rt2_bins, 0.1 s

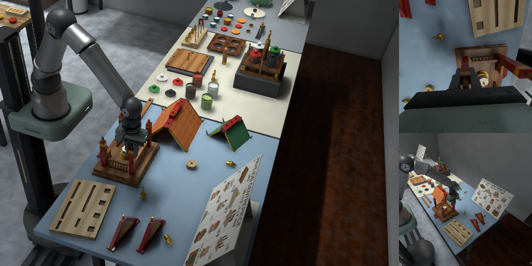R 492 -150 1016, 0 0 -100, -100 -3 0, 19. Base. Camera 990 -1183 2149, -17 73 -66, 95 31 10

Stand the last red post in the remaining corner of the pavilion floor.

0 128 128 127 128 128 128 255 128 128 128
